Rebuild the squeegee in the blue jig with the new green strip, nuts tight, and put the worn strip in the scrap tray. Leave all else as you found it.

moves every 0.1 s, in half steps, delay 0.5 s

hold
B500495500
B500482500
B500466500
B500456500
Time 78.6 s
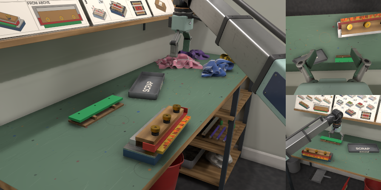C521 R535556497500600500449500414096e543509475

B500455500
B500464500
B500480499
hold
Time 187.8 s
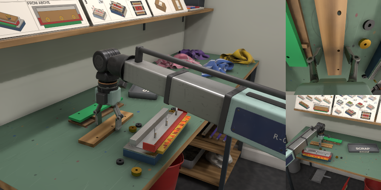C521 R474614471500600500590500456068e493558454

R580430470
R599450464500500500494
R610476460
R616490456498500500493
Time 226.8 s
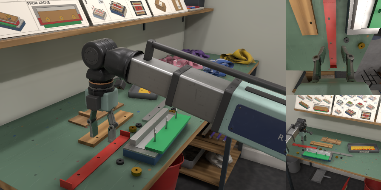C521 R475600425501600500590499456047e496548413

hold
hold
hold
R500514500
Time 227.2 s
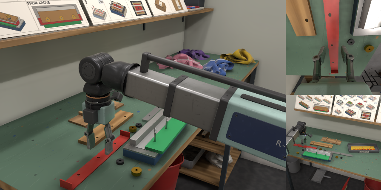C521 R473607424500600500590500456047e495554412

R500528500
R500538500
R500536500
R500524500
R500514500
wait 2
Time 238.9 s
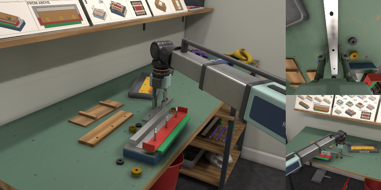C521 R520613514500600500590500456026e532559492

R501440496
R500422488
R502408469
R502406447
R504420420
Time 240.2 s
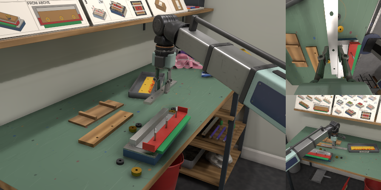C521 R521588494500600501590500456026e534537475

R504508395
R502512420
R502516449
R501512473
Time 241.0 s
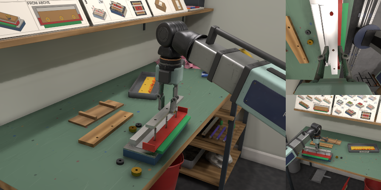C521 R522589456500600501590500456026e538539438

R500500500
R500502500
R500506500
R500508500
R500512500
R500512500
R500514500
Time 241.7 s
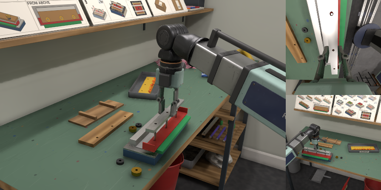C521 R522591453500600500590500456026e538541435

R500512500
R500512500
R500512500
R500512500
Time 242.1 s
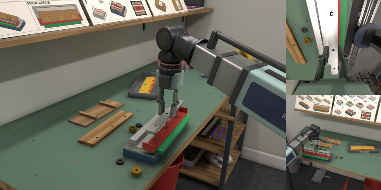C521 R522592453500600500590500456026e538542435

R500514500
R500512500
R500512500
R500512500
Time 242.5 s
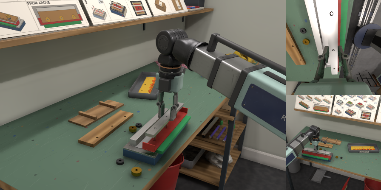C521 R522594453500600500590500456026e538544435

R500514500
R500514500
R502514500
R502512500
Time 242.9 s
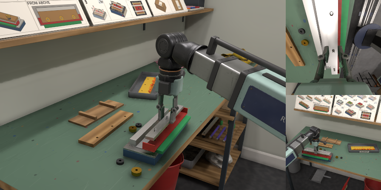C521 R522597453500600500590500456026e538546435

R500512500
R500510500
R500508500
R500506500500500500510
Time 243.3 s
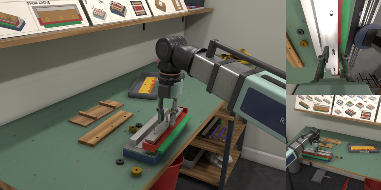C521 R522600453500600500590500456026e538548435

hold
hold
hold
hold
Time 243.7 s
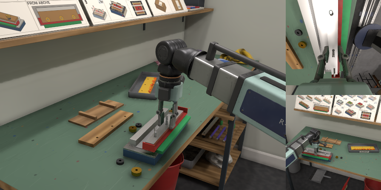C521 R522602453500600500590500456026e538550434

hold
R500482500
R500462500
R500440500
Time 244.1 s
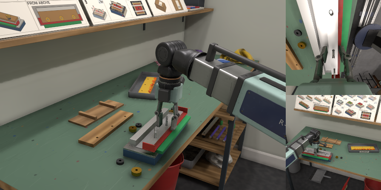C521 R522603453500600500590500456036e538550434

R496432501
R483440505
R462456514500500500510
R430474526
R403484536500500500517
R386492543
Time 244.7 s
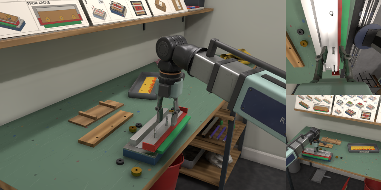C521 R522599453500600500590500456036e538546435

R378498545500500500507
R379504547
R378512545500500500508
R384530544
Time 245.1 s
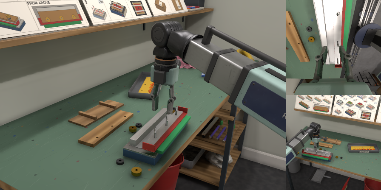C521 R517589455500600500590500456042e533539437

R394550540
R416574531
R443586522
R469578510
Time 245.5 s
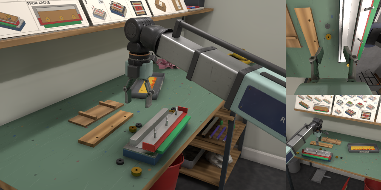C521 R497588462500600500590500456060e514537445

R487558505
R496532501
hold
hold
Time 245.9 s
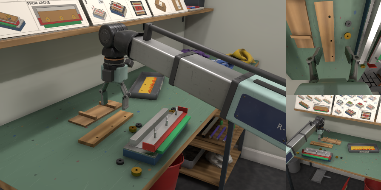C521 R480594469501600500590499456068e496543453

hold
R500500500
hold
hold
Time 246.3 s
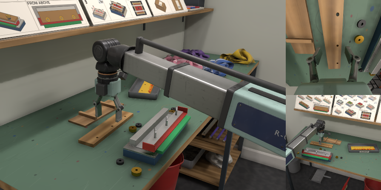C521 R474606471500600500590500456068e492553454

R500514500
R500530500
R500538500
R500538500
R500526500
R500516500
hold
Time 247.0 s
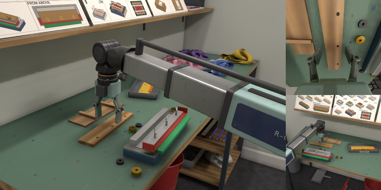C521 R474607471500600500590500456068e493553454

hold
R500500500500500500482
hold
hold
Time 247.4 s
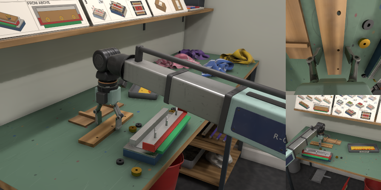C521 R474613471500600500590500456068e493559454

hold
hold
R500500500500500500491
hold
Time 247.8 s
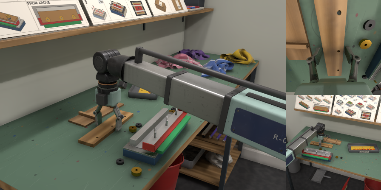C521 R474614471500600500590500456067e493559454

hold
R500490500
R500480500
R500464500
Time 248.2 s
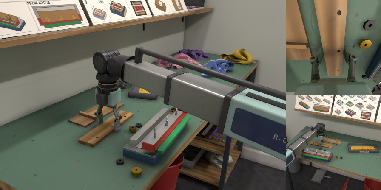C521 R474614471500600500590500456058e493559454

R502450500
R506428499
R515410495
R542402485
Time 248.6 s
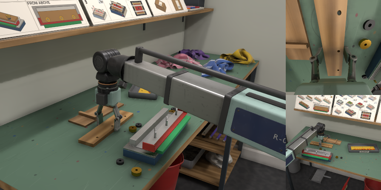C521 R474614471500600500590500456057e493559454

R568408474
R599432464
R616458456
R627482454
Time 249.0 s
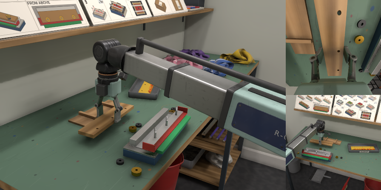C521 R475604471500600500590500456057e493552454

R629494452
R626502454
R616510456
R587516468
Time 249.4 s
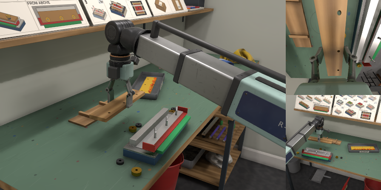C521 R487590466500600500590500456057e502539450

R559518478
R529514490
R513508495
hold
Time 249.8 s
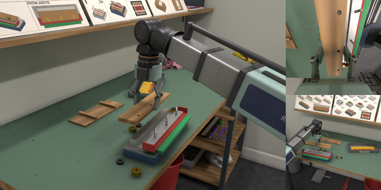C521 R509589458500600500590500456057e523538442

hold
hold
hold
R500502500
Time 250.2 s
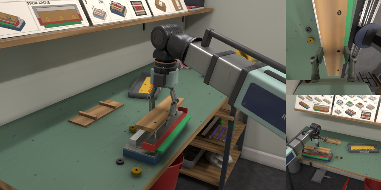C521 R519591455500600500590500456057e534541436

R500504500
R500508500
R500510500
R500512500
R500512500
R500512500
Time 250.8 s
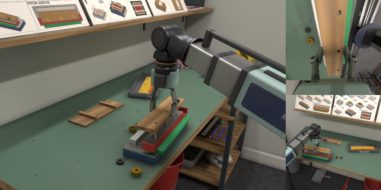C521 R519592454500600500590500456057e535541436

R500514500
R500514500
R500514500
R500512500
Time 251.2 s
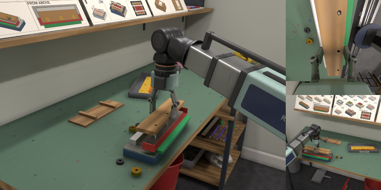C521 R519593455500600500590500456057e535543436

R500512500
R500514500
R500514500
R500514500
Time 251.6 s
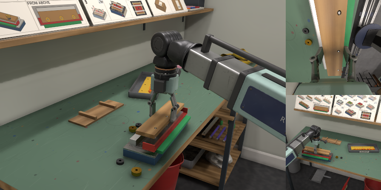C521 R519596455500600500590500456057e535545436

R500512500
R500510500
R500506500500500500510
hold
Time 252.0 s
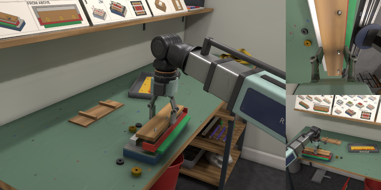C521 R519598455500600500590500456057e535547436

hold
hold
hold
hold
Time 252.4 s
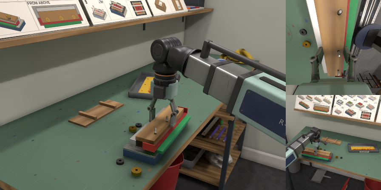C521 R519601455500600500590500456057e535549436

R500486500
R500470500
R500450500
R501440504
R505444517
R510458539500500500492
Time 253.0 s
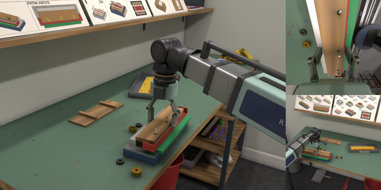C521 R519601455500600500590500456068e535549436

R518474570
R525484595500500500486
R531492614
R534498620500500500494
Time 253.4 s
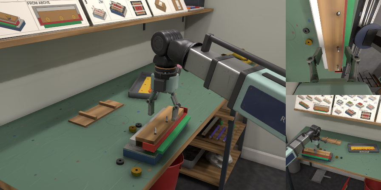C521 R519594455500600500590500456068e535543436

R535502624
R535502624500500500494
R535506624
R535512622500500500494
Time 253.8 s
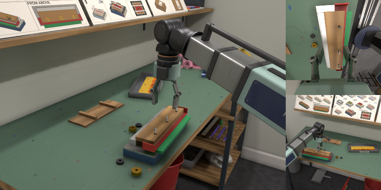C521 R522588465500600500590500456053e536538446

R533530616
R529548606
R522572581
R515584556
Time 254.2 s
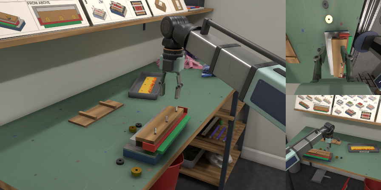C521 R527588486500600500590500456040e540537465

R508576531
R505556515502500500500
R501532504
R500514500
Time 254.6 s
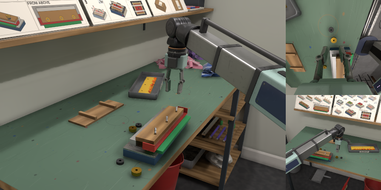C521 R532591504500600499590500456034e544540485

hold
hold
hold
hold
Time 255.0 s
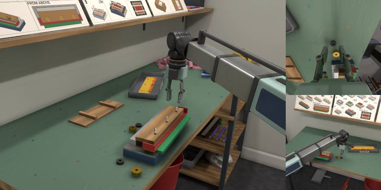C521 R535605513500600499590500456034e546551491

hold
R500514500
R500528500
R500536500
R500534500
R500526500
hold
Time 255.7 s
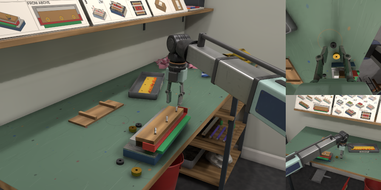C521 R535607513500600500590500456034e546553491

hold
hold
R500500500500500500482
hold
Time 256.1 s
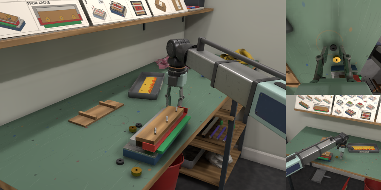C521 R535612513500600500590500456034e546557491

hold
hold
hold
hold
R500500500500500500494
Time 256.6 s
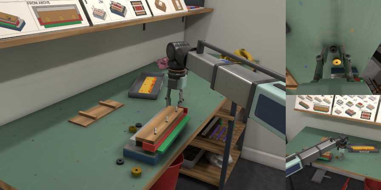C521 R535614513500600500590500456034e546559491

hold
hold
R500494500
R500484500
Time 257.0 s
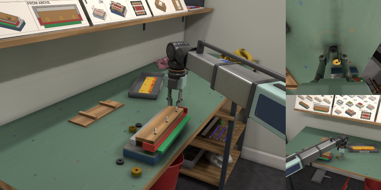C521 R535614513500600500590500456021e546559491

R500472500
R500462498
R499442496
R500422488
R498408470
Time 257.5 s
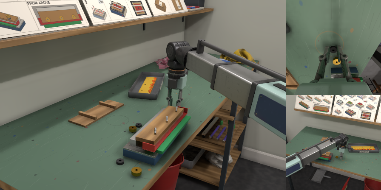C521 R535613513500600500590500456021e546559491

R495406446
R494422418
R494444397
R493472383
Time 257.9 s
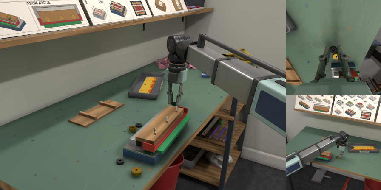C521 R535607513500600500590500456021e546553491

R492490377
R491502382
R491508392
R494514418
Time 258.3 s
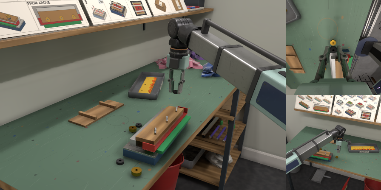C521 R534590503500600500590500456021e545540483

R497516445
R499514474
hold
hold
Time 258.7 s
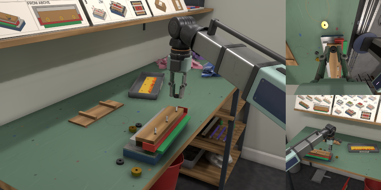C521 R533588485500600500590500456021e545538464

R500500500
hold
hold
hold
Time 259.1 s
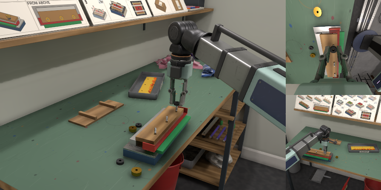C521 R532591473500600500590500456021e545540453

R500502500
R500506500
R500510500
R500512500
R500512500
R500512500
R500512500
R500512500
R500514500
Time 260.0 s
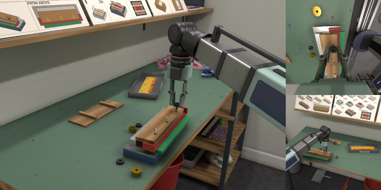C521 R532592473500600500590500456021e545541453

R500514500
R500514500
R500510500
R500508500
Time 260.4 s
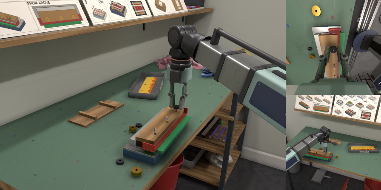C521 R532594473500600500590500456021e545543453

hold
hold
hold
R500502500500500500513
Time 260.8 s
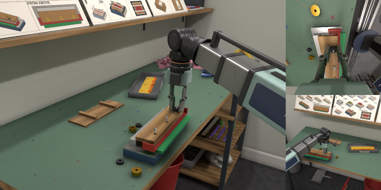C521 R532596473500600500590500456021e545545453

hold
hold
hold
R500494500
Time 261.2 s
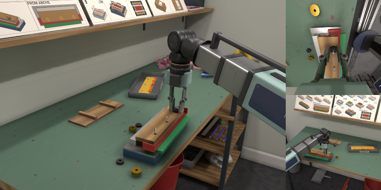C521 R532597473500600500590500456021e545546453

R500486500
R500474500
R500464500
R492460500
